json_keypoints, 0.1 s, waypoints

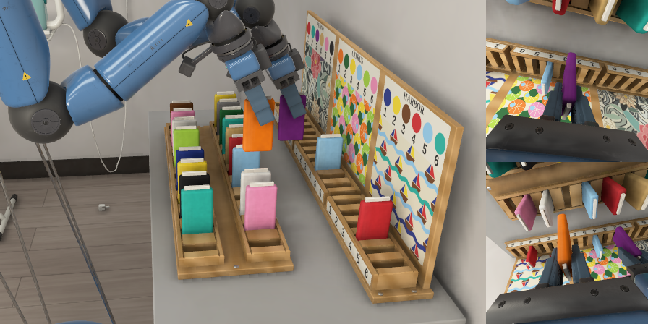R 512 -132 1047, 42 -1 -91, 0 100 -1, 20. L 613 17 998, 42 0 -91, 0 100 0, 20. Base. Camera 314 -1052 1412, 16 88 -44, 99 -16 3
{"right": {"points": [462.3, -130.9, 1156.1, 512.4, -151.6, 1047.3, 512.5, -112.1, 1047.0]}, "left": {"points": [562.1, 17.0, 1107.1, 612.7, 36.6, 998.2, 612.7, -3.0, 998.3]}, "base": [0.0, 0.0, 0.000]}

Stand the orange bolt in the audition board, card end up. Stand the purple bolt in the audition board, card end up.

{"right": {"points": [511.1, -44.9, 1156.2, 562.3, -55.1, 1047.6, 562.2, -35.1, 1047.6]}, "left": {"points": [586.3, 99.2, 1107.2, 636.8, 109.2, 998.4, 636.8, 89.2, 998.4]}, "base": [0.7, 0.3, 0.001]}
